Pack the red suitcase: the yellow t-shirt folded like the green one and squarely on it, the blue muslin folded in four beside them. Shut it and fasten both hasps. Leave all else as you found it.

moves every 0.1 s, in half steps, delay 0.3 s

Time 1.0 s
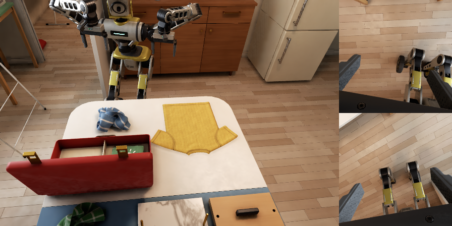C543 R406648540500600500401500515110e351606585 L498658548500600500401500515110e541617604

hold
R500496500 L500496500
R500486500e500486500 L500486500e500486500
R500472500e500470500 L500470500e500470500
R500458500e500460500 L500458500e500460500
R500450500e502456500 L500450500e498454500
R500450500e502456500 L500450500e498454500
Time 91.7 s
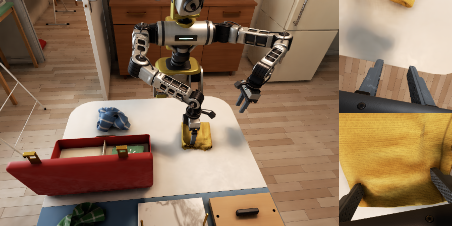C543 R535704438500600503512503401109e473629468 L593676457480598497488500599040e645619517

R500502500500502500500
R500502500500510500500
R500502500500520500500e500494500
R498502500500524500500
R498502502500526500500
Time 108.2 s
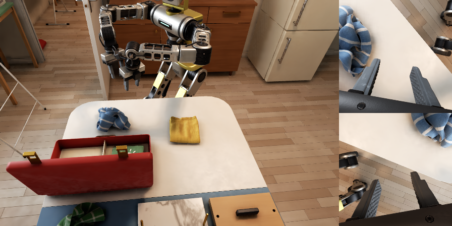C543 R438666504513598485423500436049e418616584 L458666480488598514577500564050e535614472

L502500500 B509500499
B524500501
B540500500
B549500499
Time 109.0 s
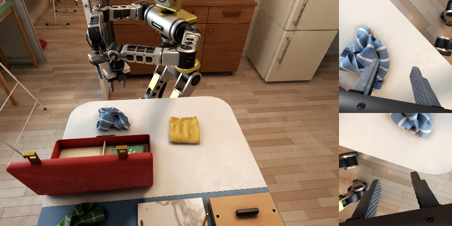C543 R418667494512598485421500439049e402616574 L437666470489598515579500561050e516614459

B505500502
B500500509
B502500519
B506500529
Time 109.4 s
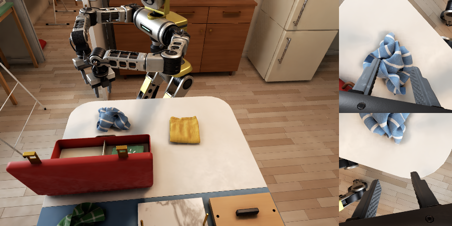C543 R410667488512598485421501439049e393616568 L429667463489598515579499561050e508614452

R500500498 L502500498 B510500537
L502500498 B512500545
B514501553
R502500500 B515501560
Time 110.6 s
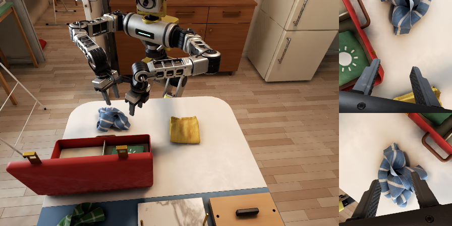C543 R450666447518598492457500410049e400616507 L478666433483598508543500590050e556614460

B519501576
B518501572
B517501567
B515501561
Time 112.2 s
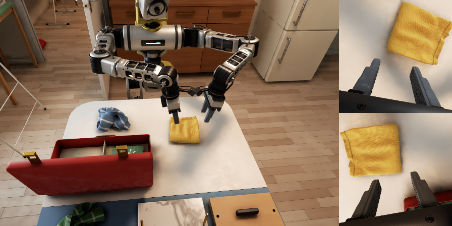C543 R515666426519598503513500401049e438616452 L546666430481598498487500599050e596615492

R500536498508504500500 L496536492508506500500
R500538498508504500500 L496538494508506500497
R500542500510502502500 L496542494510506502500
R500544500510502502497 L494546494510508502500
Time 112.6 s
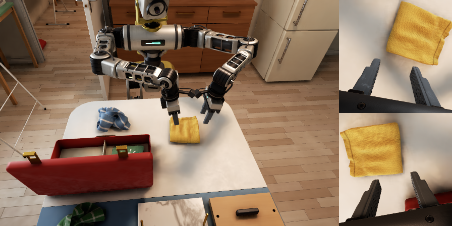C543 R515670426519598505512503401049e439619452 L546670429481598501489497599050e594617489

R500548500512504500500 L496548496512508500500
R500550500512504500500 L494548496512508500500
R500550500510504500500 L494550498510508500500
R500548500508502500500 L496550500508508500500e481518483
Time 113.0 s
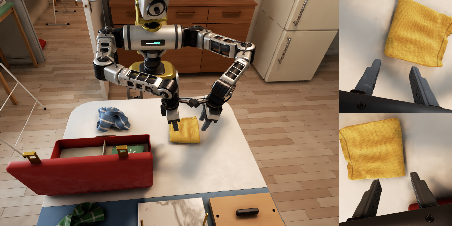C543 R515679426518598512509511401046e441626452 L545679428480598510495489599047e590622485

R502546502506502500500 L496548502e486514490
R502546504e508516502 L494544502
R504542506e506514502 L496542504
R504538506 L496538506
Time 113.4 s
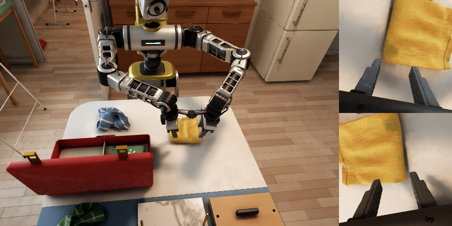C543 R515690426518596520507519402046e444633453 L544690427481596518501481598047e586626481

R504534508 L496534506
R502528506 L498530508
R502516504 L498518504
L500506502
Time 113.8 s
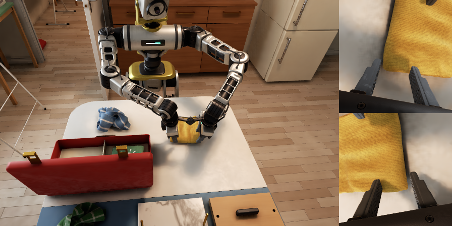C543 R516699428518596520506519402046e445636453 L543699428481596518501482598047e585630481

L500500500502500500497
hold
hold
hold
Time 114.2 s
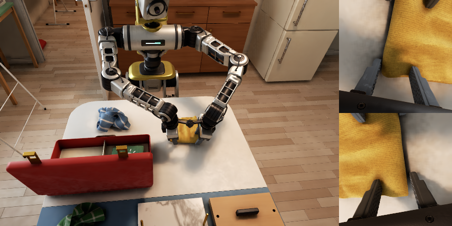C543 R517702428518596520506519402046e445637454 L542703429481596518501482598046e585631481

hold
hold
L500498498
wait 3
R500502500 L500502500
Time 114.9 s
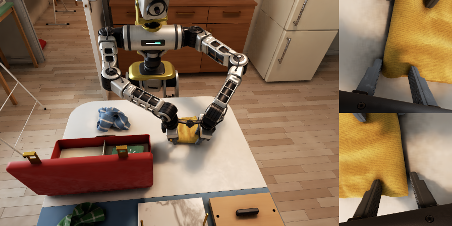C543 R516702428518596520506519402046e445637454 L542702429481596519501481598044e585631480

R500504500 L498504502
R502506500 L498506502
L500506502
R500502502 L500506500
R500504502 L500504500
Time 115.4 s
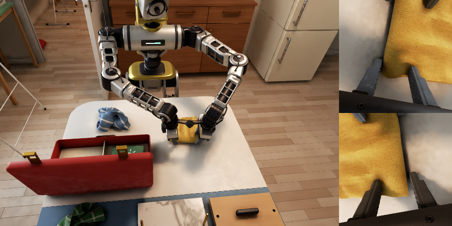C543 R517703428518596520506519402046e445638454 L542703429481596519501481598044e585631480

L498504500
R502504500 L498504502
L500504502
R500504502 L500506502
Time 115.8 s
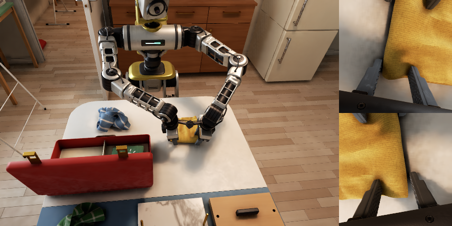C543 R517704429518596520506519402046e445638454 L542704429481596519501481598044e585632480

R500504502
R500504500 L500506502500500500503
L500508502500500500503
hold
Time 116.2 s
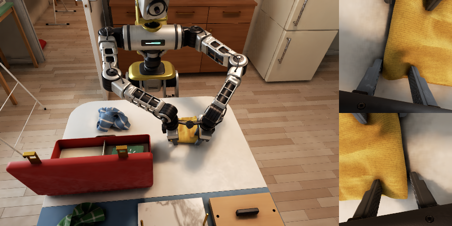C543 R517704429518596520506519402046e446638454 L542704429481596518501481598044e585632480

R502504500
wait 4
R500506500500498500495 L500508502502500502495
R502506504502498500500 L500506504504500502500
R502504506504498500495 L500506506506500502491
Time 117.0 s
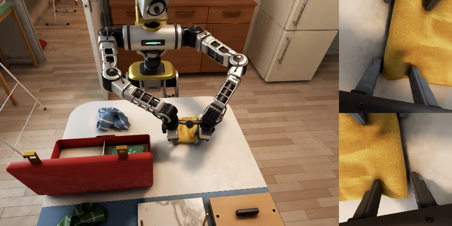C543 R517704429518596519506519402046e446639454 L542704429481597518501482598046e585632481

R502504506504498500500 L500506506
R500504506504498500496 L500506508504502500495
R500504508 L500506510506502500500
R500504508504500500495 L500506508506500500495
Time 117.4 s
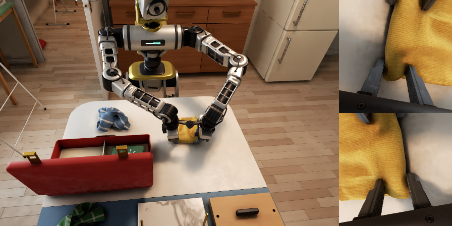C543 R517704430518596521508520402033e446639454 L542704430480596520501480598032e585632481

R500504508 L500506510506500500500
R502504506504500500495 L500504508504502500495
R502504508 L500506510504502500500
R500504506504498500495 L500504508504500500495
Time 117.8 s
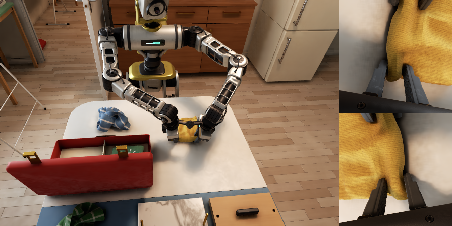C543 R517704431518596523508522403028e446639454 L542704431480595522501478597028e585632480

R500504506 L500504508506500500500
R500504506502500500494 L500504506504500500495
R500504506504500500500 L500504506
R500506506504500500495 L500504506502502500495
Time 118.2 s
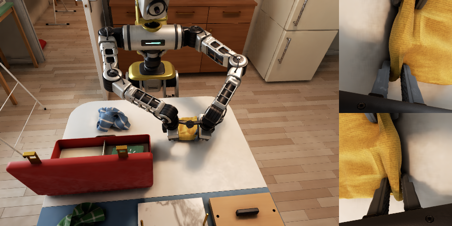C543 R517704432518595526509524403019e446640454 L542704433480595525502475597018e585633480

L500504504504502500500
R498506504502500502496 L500506504504500500496
hold
R500508502
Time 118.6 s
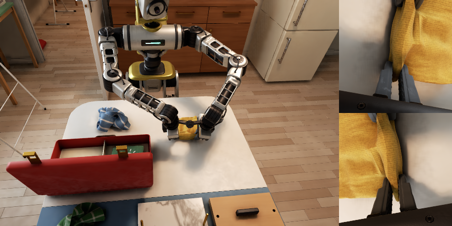C543 R517704433518594528508526404010e446640454 L542704434480594527503473596010e584633480

R500508502500498500500
R500508502500498500495 L500508500500500500495
hold
L500508500
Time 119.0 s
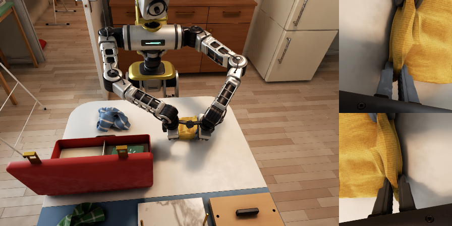C543 R517704433517594528509527404010e447640455 L542704434480594528502472596010e584633480

hold
hold
hold
R500508498 L500506498
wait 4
R500494500498502500500 L500494500496500498500
R500480502496502500500 L500478502494500498500
R500468504494502500500 L500466504492500498500
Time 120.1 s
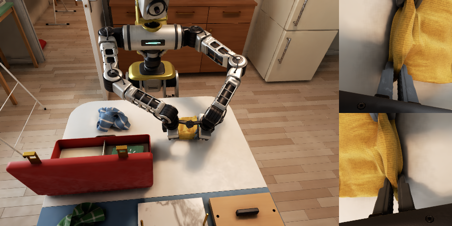C543 R517704433517594528509527404008e447640455 L542704434480594528502472596008e584633480

R500460506494502500500 L500458506492500498500
R500454510492502500500 L498454510490498500500
R498454514490500500500 L499454516488496500500
R497452520488500500500 L499450520488496500500
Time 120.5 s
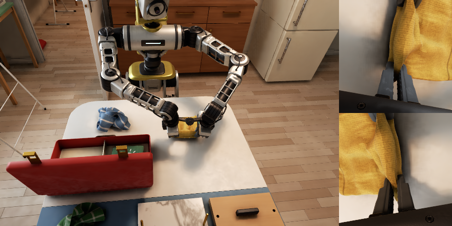C543 R517699434518595525507524403008e443636453 L542699435481595524502476597008e588629483

R497450520486500500500e474458493 L497448522488496500500e527470527
R497448518486500500500 L497448522486494500500e525470529
R497446516486500500500 L497446520486494500500e523472529
R498444514484500499500 L497444516484494499500
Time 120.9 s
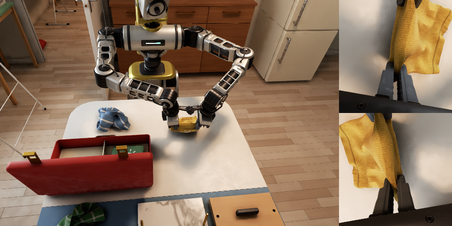C543 R516687438518597515507514401008e438629452 L541687439481597513499486599008e594624489

R498444512484500499500 L496444514484494499500
R496446508484500499500 L496444510484494499500
R494446504484500499500 L496446506484494499500
R494448502484498499500 L496450504484492497500
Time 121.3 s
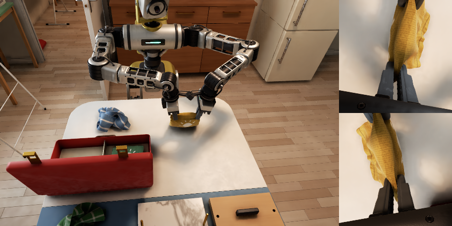C543 R516675441519598504507503400008e434620451 L540675443481598501494498600008e599618496

R496452498484498497500 L494452500484492497500
R496456494486500498500 L494456498486494500500
R494458494486500500500 L494460496486494500500
R494462494486500500500 L494464496488494500500e500480508
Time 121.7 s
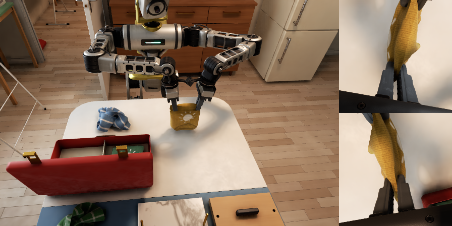C543 R515665442519598493507492401008e432612452 L540664444483598489489509599008e601614499

R494470492488500500500 L494470496490496500500
R496482494e492482506 L496484496494498498500
L500496498
R500500500498500500500 L500500500498500500500
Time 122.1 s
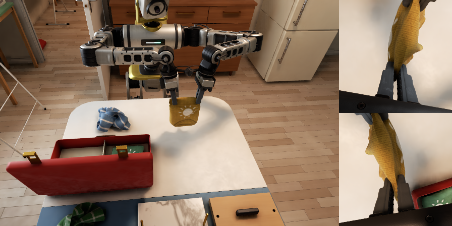C543 R513656440521596483507481402008e430608453 L538656443484596479485519597008e602611501

hold
hold
hold
hold
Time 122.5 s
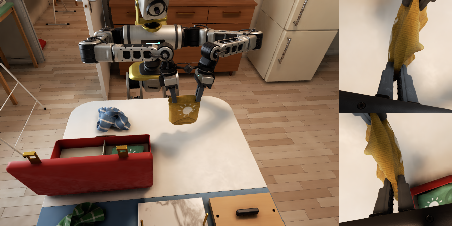C543 R513654440521596481507479402008e430606454 L538654443485596476485521597008e601611501

hold
hold
hold
hold
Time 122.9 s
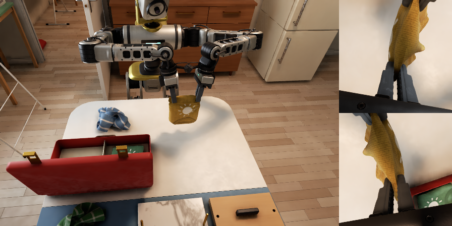C543 R513654440521596481507479402008e430606454 L538655443485596476485521597008e601611501

hold
hold
R494486490496500500500 L494484490496498500500
R489470478492500498500 L489470478492498500500
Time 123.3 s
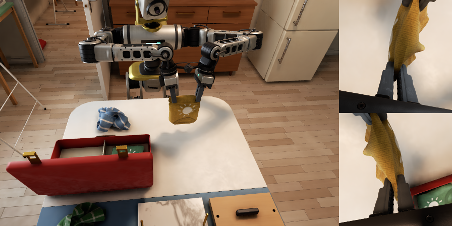C543 R513654440521596481507479402008e430606454 L538655443485596477485521597008e601611501

R483462471490502498500 L483462473490498500500
R479462471490502500500 L479462471490498500500
R477464469490502500500 L477464467490498500500
R473468465488502498500 L475468465488498498500
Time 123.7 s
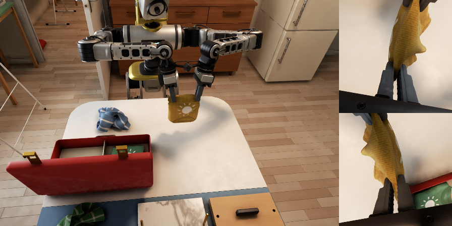C543 R511650437522595477507476403008e428604454 L536650440485595473484525596007e599608499

R469478463488502498500 L469476463488498498500
R465484461488502498500 L463484463488498500500e471482473
R459488461488502500500 L459490461488498500500
R453490458488502500500 L453490458488498500500
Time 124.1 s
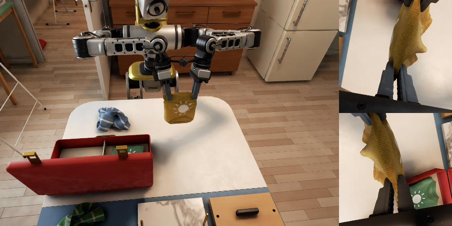C543 R506643430522593470505468405008e422602455 L531643433486593465483532593007e594605493

R447492458490502500500 L447492456488498500500
R441494456490502498500e450504510 L441492456488498498500
R438494454488502498500e450504512 L439494456488498498500
R436494454488502500500e449506514 L438494454488498500500
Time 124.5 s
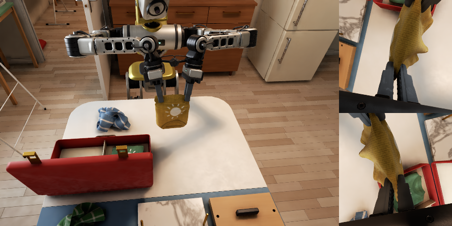C543 R497640421522590462503460408008e413602456 L521640424487590458482540590007e586602486

R440496452488502500500 L440496452488496500500
R442496450488502500500 L442496452488496500500
R444498450488504500500 L444498452488498500500e439494472
R446500450488504498500 L448500450488498498500e441498476
